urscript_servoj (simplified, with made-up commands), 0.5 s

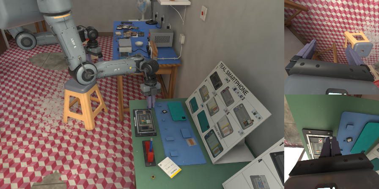R joints 3 5 17 82 70 -85 36, 340 -481 45, -8 -14 -99, 83 -56 1, 8. L joints 12 -6 -25 79 -4 -92 30, 463 38 81, 0 0 -100, 0 100 0, 94. Torso joints 608. Base. Camera -414 -901 721, 69 44 -58, 55 -83 3
right: servoj([0.0487, 0.0946, 0.3005, 1.4330, 1.2274, -1.4875, 0.6309])
right: rq_move(233)
left: servoj([0.2105, -0.1024, -0.4319, 1.3702, -0.0784, -1.6045, 0.5216])
left: rq_move(0)
set_torso([0.608])
set_base([0.000, 0.000, 0.0000])

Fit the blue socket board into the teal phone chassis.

right: servoj([-0.1012, 0.1116, 0.2168, 1.5411, 1.2452, -1.5625, 0.9881])
left: servoj([0.2106, -0.1019, -0.4327, 1.3714, -0.0782, -1.6050, 0.5220])
set_base([0.000, 0.000, -0.0001])
